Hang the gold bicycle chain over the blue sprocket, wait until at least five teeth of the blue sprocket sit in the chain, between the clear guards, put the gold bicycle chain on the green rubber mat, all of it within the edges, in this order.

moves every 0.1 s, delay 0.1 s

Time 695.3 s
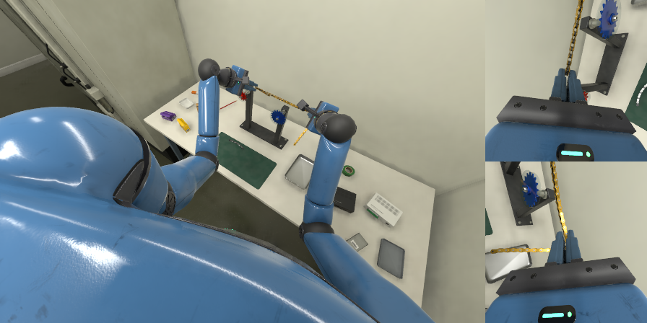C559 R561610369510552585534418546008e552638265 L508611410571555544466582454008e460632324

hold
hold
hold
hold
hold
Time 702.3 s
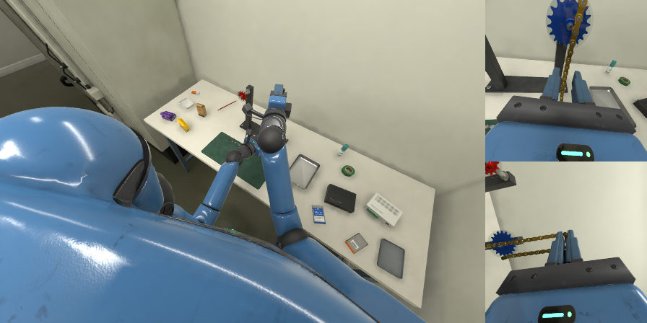C559 R526588376520499598499400499008e533640260 L527655379570517569570500429026e453654266

hold
hold
L500499499
hold
hold
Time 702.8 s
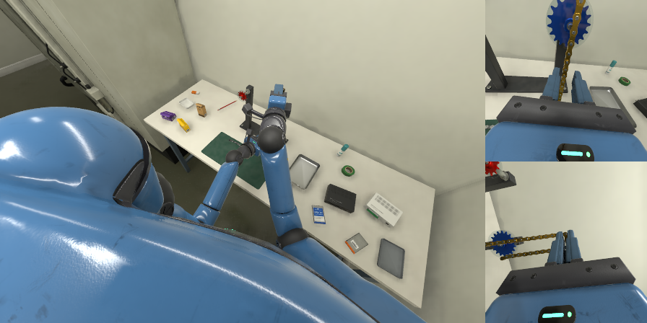C559 R526588376520499598499400499008e533640260 L527655379570517569570500429026e453654266

hold
L500500500
hold
hold
hold
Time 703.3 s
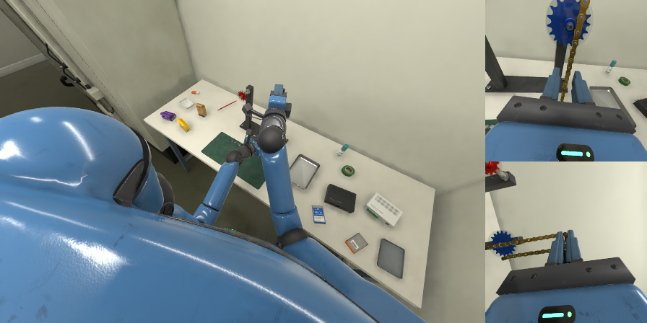C559 R526588376520499598499400499008e533640260 L527655379570517569570500429026e453654266

hold
hold
hold
hold
hold
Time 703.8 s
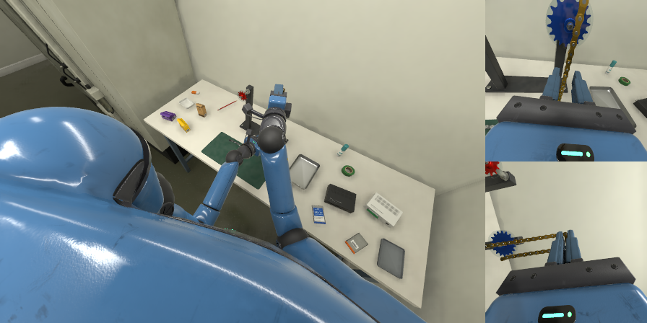C559 R526588376520499598499400499008e533640260 L527655379570517569570500429026e453654266

hold
hold
hold
hold
hold
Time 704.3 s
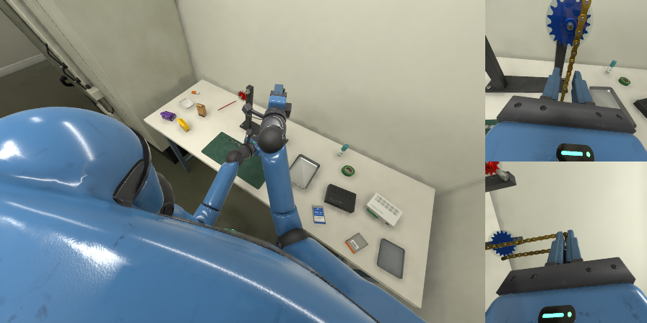C559 R526588376520499598499400499008e533640260 L527655379570517569570500429026e453654266

hold
hold
hold
hold
hold
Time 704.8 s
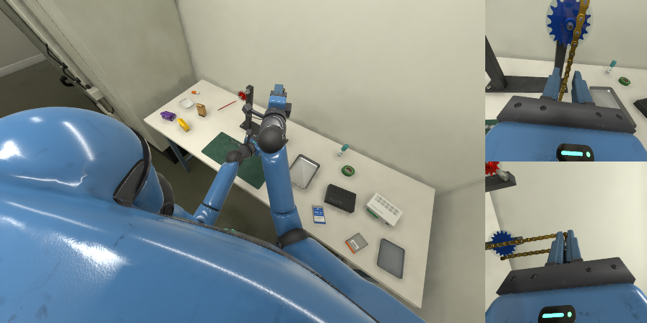C559 R526588376520499598499400499008e533640260 L527655379570517569570500429026e453654266

L500499499500500500474
hold
L500500500
hold
hold
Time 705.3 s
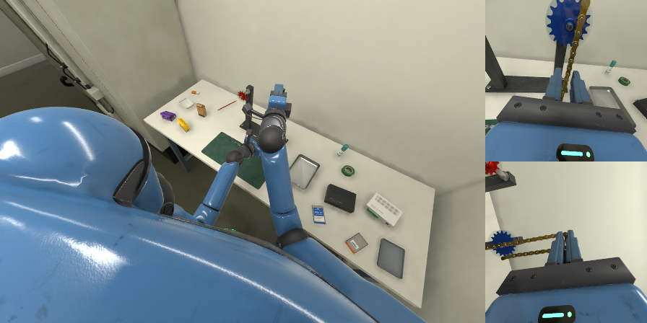C559 R526588376520499598499400499008e533640260 L527655379570518569570500429013e453654266

hold
hold
hold
hold
hold
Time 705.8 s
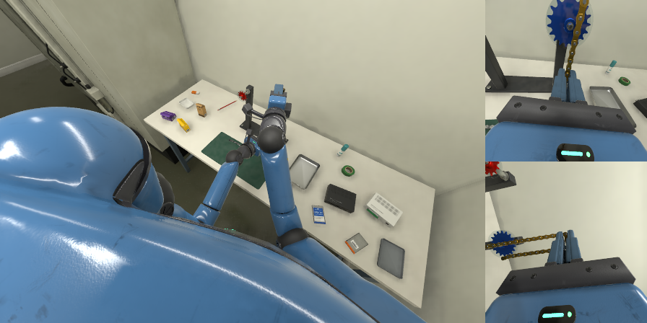C559 R526588376520499598499400499008e533640260 L527655379570517569570500429008e453654266

R503500497500500501500 L496498502502500503500
R507501495499500501500 L492496505505500507500
R511503492497500502500 L489494508508501511500
R515504490496500502500 L485493511511501515500
R517504488496500503500 L482491513513501518500
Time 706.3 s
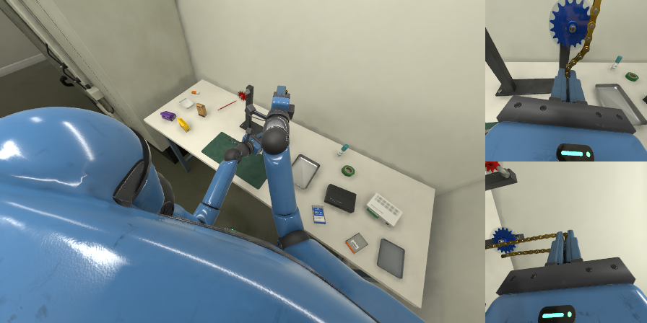C559 R529589374520501598501400501008e535641259 L524654381569519570569513429008e454654267

R518505487496500504500 L480489514514502520500
R518508487495500504500 L480487514513503521500
R518510488493500504500 L481484514513504521500
R517512488492500505500 L482480514512505522500
R517514489492500506500 L483479513511506522500
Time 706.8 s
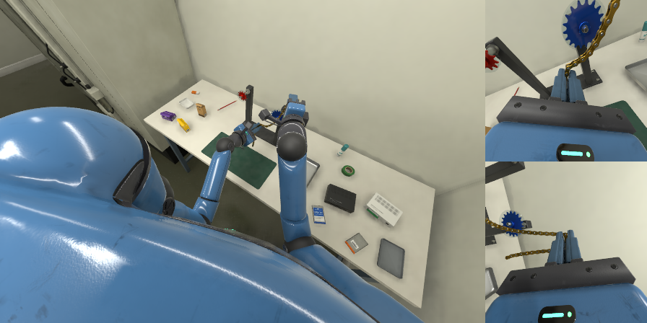C559 R539593367519512597508401511008e539644256 L514647389564526572552554434008e455653273

R516516489492500506500 L484477512510507522500
R516516490491501506500 L485475512510507523500
R516517492491501507500 L488473512509507523500
R515518495491500507500 L491472513507508522500
R515519498490500507500 L495471514506508522500
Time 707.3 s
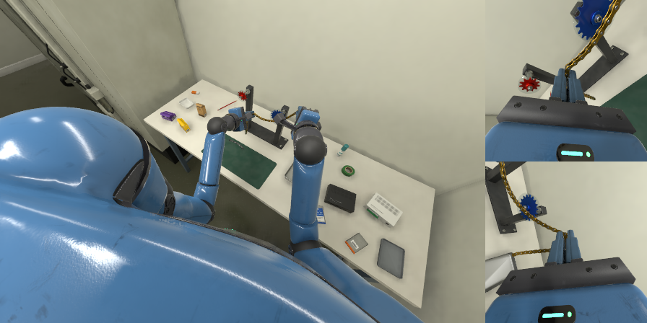C559 R548602362517530594520406527008e544645254 L505635396559539571514581443008e457651287

R515519502489500508500 L498470515505508522500
R515518507490500507500 L502472515504507520500
R515515510492500506500 L506476515503506516500
R514511511494500504500 L508483516502505512500
R514506513496500502500 L509488517501503508500
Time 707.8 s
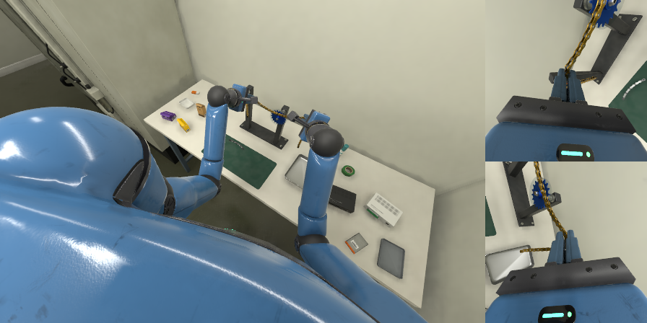C559 R556613364511549587532416543008e549643258 L505620404551554567474584452008e463642308

R512504513 L509494515
R510501511 L508498513
R507500507 L505499509501500500500
R505499504 L503499505
R503499502 L501499502
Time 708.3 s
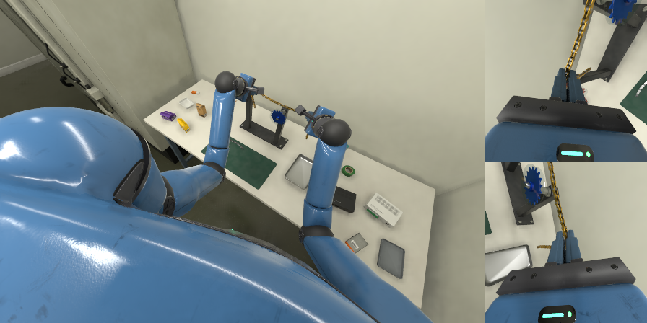C559 R562615370510552585533418547008e552640263 L510617412548557566466582453008e466637316

hold
hold
hold
hold
hold
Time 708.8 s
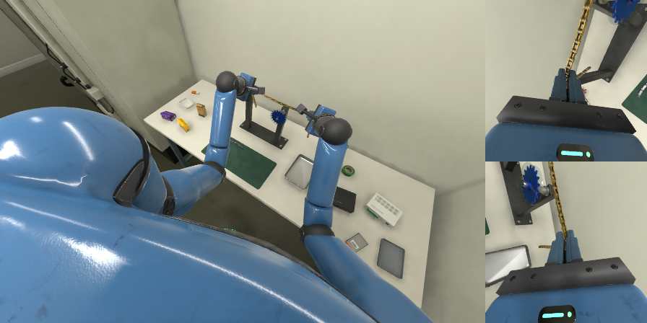C559 R563615371510552585533418546008e552639263 L510617413548557566467582454008e466637317

R500499499
hold
hold
hold
hold
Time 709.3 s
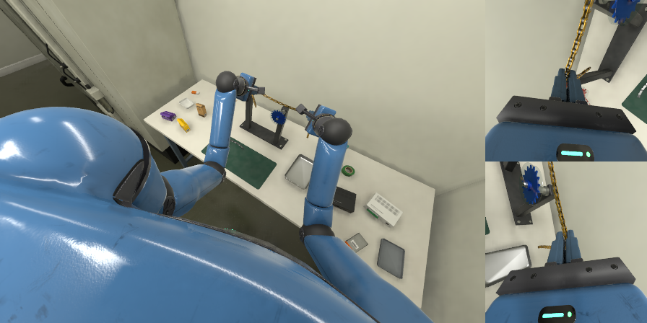C559 R563615371510552585533418546008e552639263 L510617413548557566467582454008e466637317

hold
hold
hold
hold
hold
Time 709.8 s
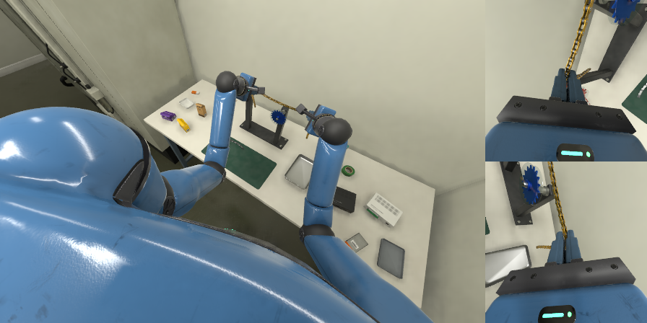C559 R563615371510552585533418546008e552639263 L510617413548557566467582454008e466637317

hold
hold
hold
R501504499 L500504501
R502509499 L499509502
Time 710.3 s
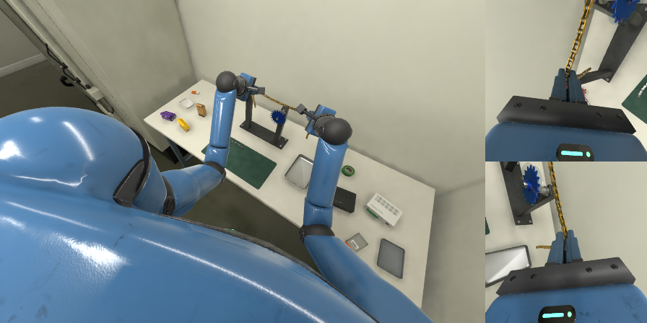C559 R563615371510552585533418546008e552639263 L510617413548557566467582454008e466637317

R503513500 L499513502
R504515499500501500500 L498515502
R503516499 L498516501
R503516499 L498515501
R502515499 L498515500
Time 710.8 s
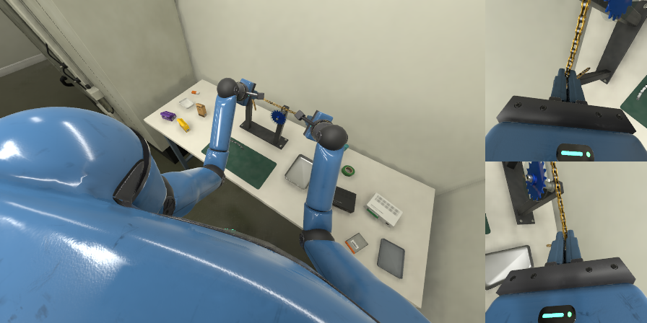C559 R563622371509552585534418546008e552642259 L510624414549557566466582454008e465639314

R501516499500502499500 L499515499501499501500
R498519501500503497500 L502516498503497501500
R494521504501504497500 L505518495503496500500
R491522506502505499500 L508519493502496498500
R490521507502506501500 L509519492499496495500
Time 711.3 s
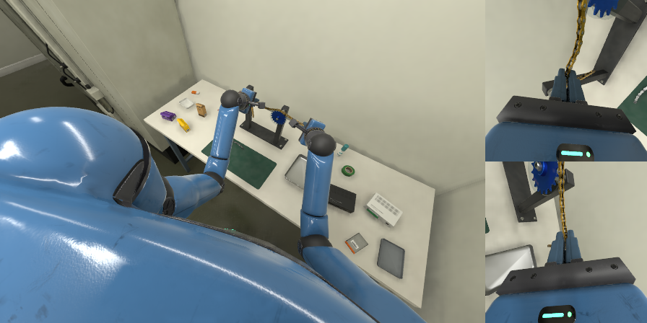C559 R562632373514551585533417545008e550644255 L511634413546556569468583455008e465643307

R491519507502506506500 L509520492494496491500
R491517507502507512500 L510519492490495486500
R491516507502507517500 L511517491485495483500
R491513507502507520500 L511515491482496482500
R491511507500506521500 L510514490480497483500
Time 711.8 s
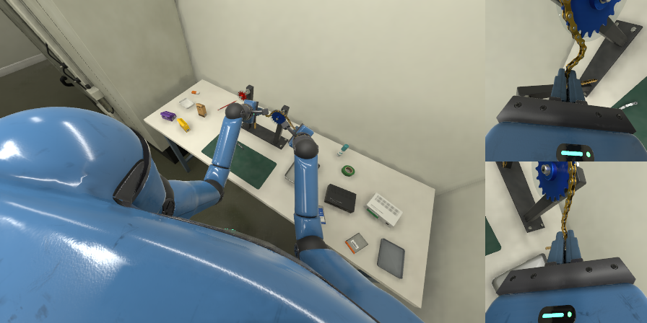C559 R557643377516551585552423537008e548645254 L517644409551556566489580440008e465645301

R490510508498506522500 L511512490478497485500
R491509508497506523500 L511510490477497487500
R492507508496506524500 L511509490477497488500
R492506507494506524500 L510507490476497489500
R492505507492506524500 L509505490475497491500
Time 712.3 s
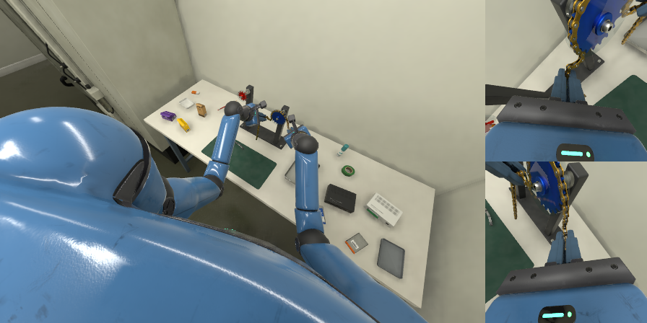C559 R552649381502558581583454530008e549643258 L523651403564563544513548413008e465643306

R493505506492505523500 L508504491476497493500
R494504506492505521500 L508503492478497494500
R495502505494504516500 L506502493483497495500
R497501503496502511500 L504501495488498497500
R499501500498501505500 L503500498494499498500
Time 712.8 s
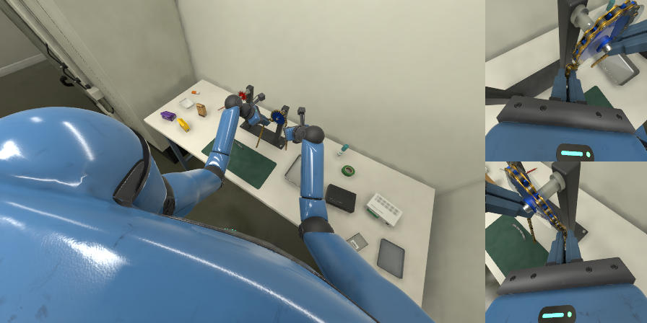C559 R548651385485566573597495525008e552638266 L527653398572567521523506403008e466639313

hold
R500500500500500500500
L501500500500500501500
hold
L501500501
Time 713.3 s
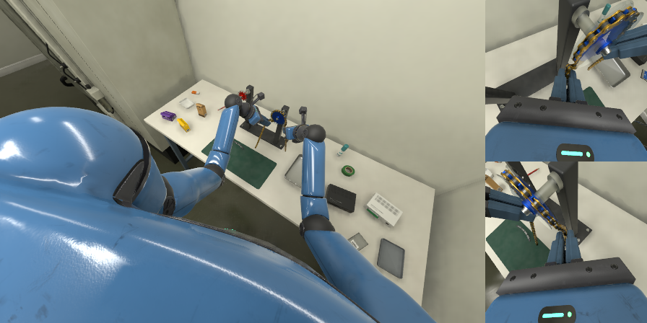C559 R548652385482567572597500524008e552637267 L528653398573567517524499403008e466639314

hold
hold
R500500500500500500522 L501500501501500500522
hold
hold
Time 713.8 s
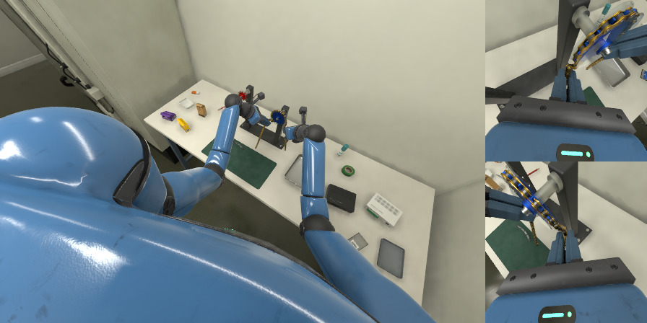C559 R548652385482567572597500524008e552637267 L528653398573566517523500403008e466639314

hold
L501500500500500501500
hold
R500499498 L498500499
R500500493 L493499498
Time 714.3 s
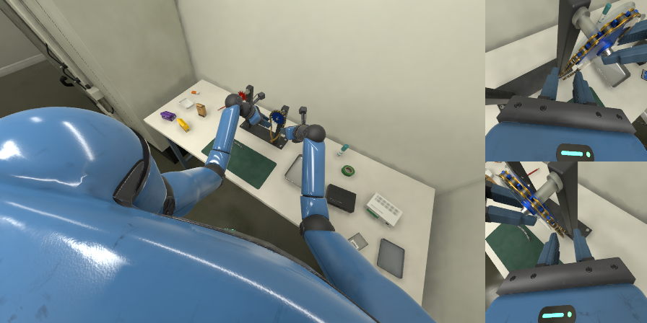C559 R548652385482567572597500524030e552637267 L528653398572567517524500403030e466638314

R501501487 L487499496
R501502480 L481498493
R500501477 L478498492
R499501480 L481498493
R500501486 L486499495
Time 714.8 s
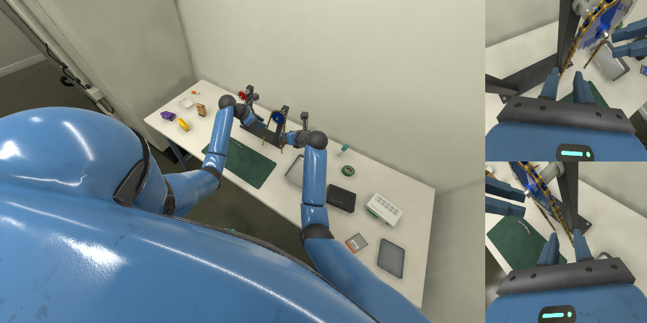C559 R548652377482567572597500524030e552641260 L520653395572567518524500403030e462641311

R500501493 L493499498
hold
hold
R500500500
hold
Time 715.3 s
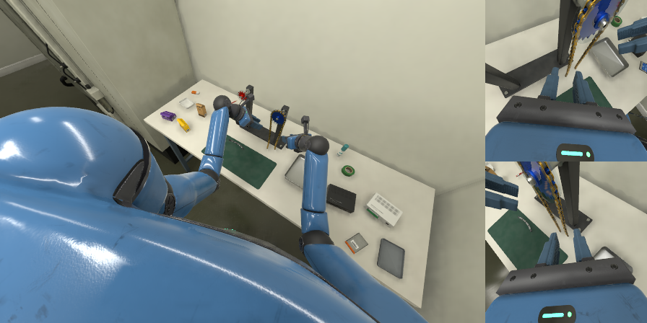C559 R548653373482567572597500524030e552643257 L516653394572567517524500403030e461641310

hold
hold
hold
hold
hold
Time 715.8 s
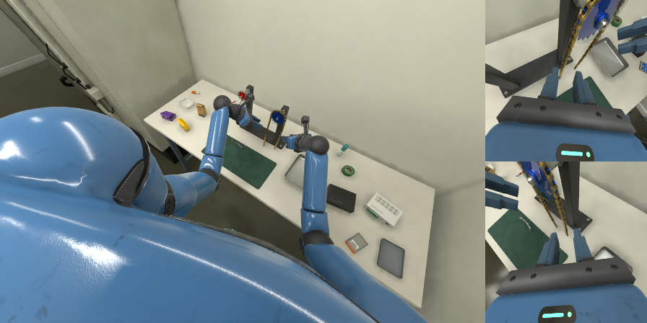C559 R548653373482567572597500524030e552643257 L516653394572567517523500403030e461641310

hold
hold
hold
hold
hold
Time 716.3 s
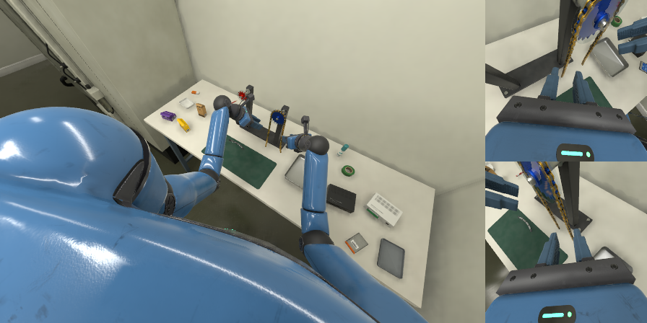C559 R548653373482567572597500524030e552643257 L516653394572567517523500403030e461641310

L500500499
hold
hold
hold
hold
